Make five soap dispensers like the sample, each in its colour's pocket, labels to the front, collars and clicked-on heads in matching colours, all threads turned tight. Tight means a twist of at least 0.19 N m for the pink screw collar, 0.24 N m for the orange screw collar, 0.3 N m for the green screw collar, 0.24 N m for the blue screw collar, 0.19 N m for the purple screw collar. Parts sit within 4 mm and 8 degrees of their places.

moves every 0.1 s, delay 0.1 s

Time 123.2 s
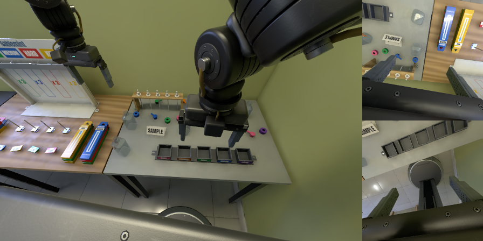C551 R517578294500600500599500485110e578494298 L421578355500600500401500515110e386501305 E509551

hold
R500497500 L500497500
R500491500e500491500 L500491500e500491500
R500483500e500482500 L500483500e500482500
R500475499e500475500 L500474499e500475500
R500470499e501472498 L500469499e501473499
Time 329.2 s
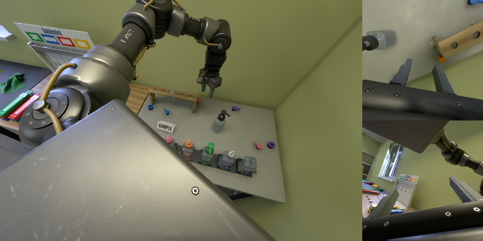C557 R485610281447450568583453530110e532641171 L534635383500600500435500576046e479542370 E543556

L488520546501446500500
L490524539501454500500
L493532532501463500500
L495539524500472500500
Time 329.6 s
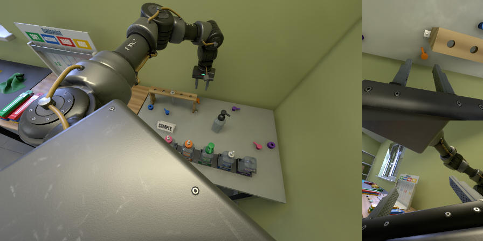C557 R485610281447450568583453530110e532641171 L529643399500600500402500518046e480551371 E543556

L497547515500482500500
L499550508501490500500
L500543502
L501532500
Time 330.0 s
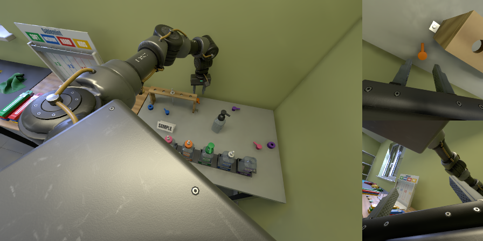C557 R485610281447450568583453530110e532641171 L528660405500600499400500495046e487564368 E543556

L501518500
hold
L500501500
hold
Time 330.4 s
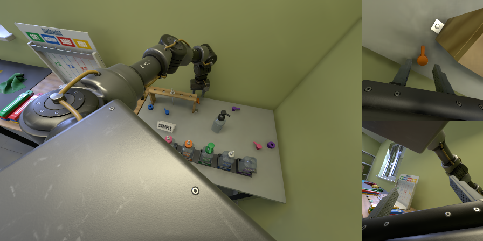C557 R485610281447450568583453530110e532641171 L528667405500600500400500495046e490570365 E543556

hold
L500506500
L500512500
L500520500500501500500
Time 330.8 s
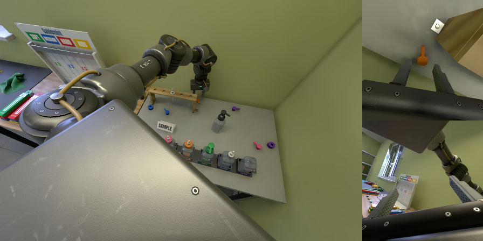C557 R485610281447450568583453530110e532641171 L528668405500600500400500495046e490570365 E543556

L501522500
L500520500
L500514500500500500469
L500507500
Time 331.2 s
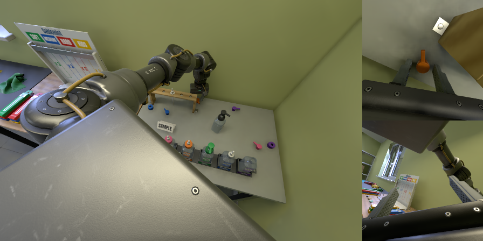C557 R485610281447450568583453530110e532641171 L528675405500600500400500496046e494577362 E543556

hold
hold
hold
hold
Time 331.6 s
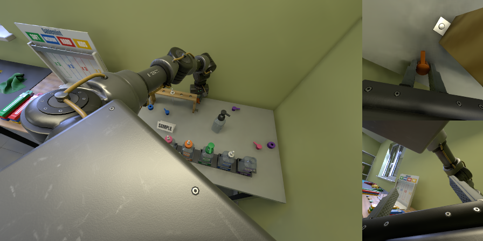C557 R485610281447450568583453530110e532641171 L528677405500600500400500496025e496579360 E543556

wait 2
L500490500
L500476500
L500454500e475462521
L499440499500501500500e472453521
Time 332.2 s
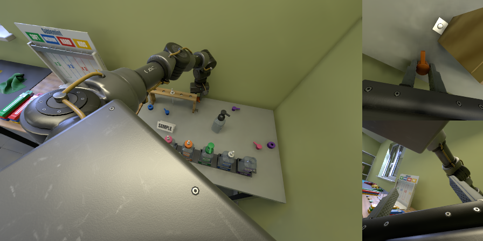C557 R485610281447450568583453530110e531641171 L528671405500600500400500496025e493576362 E543556

L499437497500506500500e475453518
L500444493499513500500e480460511
L501456488499524501500e486466506
L501464484499535501500
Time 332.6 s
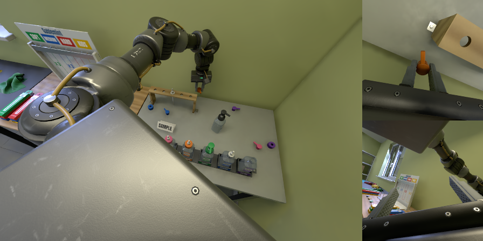C557 R485610281447450568583453530110e532641171 L528649404500600500400500507025e483559369 E543556

L501473479500547500500
L501479475500556500500
L501486471500562500500e489477502
L501490470500566501500
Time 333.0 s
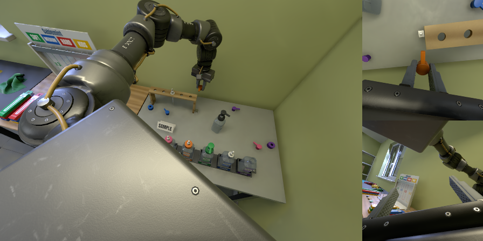C557 R485611281447450568583453530110e532641171 L529640396500600501423500564025e478549371 E543556

L502492469499567501500
L502492470499567500500
L502492470499567500500e499480498
L501492471500566500500
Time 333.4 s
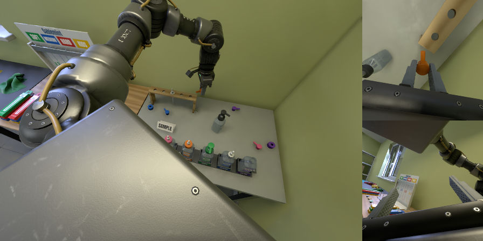C557 R485610281447450568583453530110e531641171 L529636384500600500499500600025e475541371 E543556

L502492470500566500500
L502492470500567500500
L502492470500567500500
L502492470500567500500e504489497
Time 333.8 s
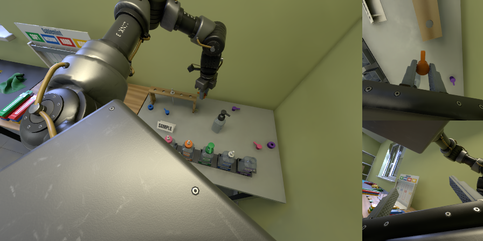C557 R485610281447450568583453530110e532641171 L530633373500600501575499566025e476535370 E543556

L501492469500567500500
L502492470500566500500
L502492470500567500500
L502492470499567501500
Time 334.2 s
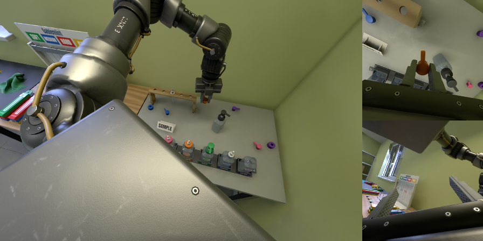C557 R485610281447450568583453530110e532641171 L530631362501600501599500485025e477530369 E543556

L502492470499567501500
L501492470500566500500e508494496
L501492470500567500500e508493496
L501492471500566500500e511491494
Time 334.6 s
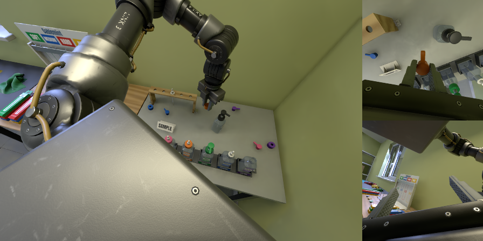C557 R485610281447450568583453530110e531641171 L531627351500600500552500415025e481526367 E543556

L502492470499567500500e513486492
L502492470499566500500
L502492470500566500500
L502493472500562500500
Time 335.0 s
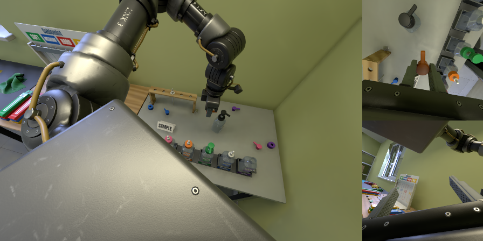C557 R485610281447450568583453530110e532641171 L531624339500600500468500405025e485522364 E543556

L501496481500543500500
L500498492
hold
hold
